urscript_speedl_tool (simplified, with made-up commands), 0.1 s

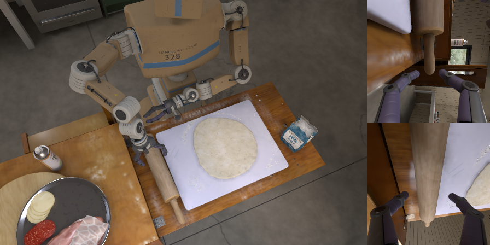R -102 1136 383, 27 94 -19, 90 -18 40, 85, tips 0 -51 146, 0 51 147. L -144 1194 602, -86 13 -49, -11 -99 -6, 40, tips 0 29 146, 0 -27 146. Camera 1232, 2 90 44, 100 -2 0

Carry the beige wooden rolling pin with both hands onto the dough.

right: speedl(in_tool([0.008, -0.011, 0.118, 0.00, 0.00, 0.00]), a=5)
right: rq_move(80)
right: set_thumb([0.000, 0.000, 0.000])
right: set_index([0.000, 0.000, 0.000])
left: speedl(in_tool([0.004, 0.001, 0.077, 0.00, 0.00, 0.00]), a=5)
left: rq_move(189)
left: set_thumb([0.000, 0.000, 0.000])
left: set_index([0.000, 0.000, 0.000])
